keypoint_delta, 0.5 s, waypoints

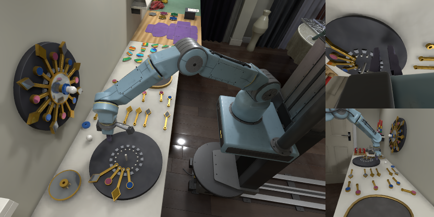R -190 651 421, -9 99 -7, -2 7 100, 17. Base. Camera 1514, 4 73 68, 100 -6 0

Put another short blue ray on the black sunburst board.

R477499643485501514533500497 B500500500
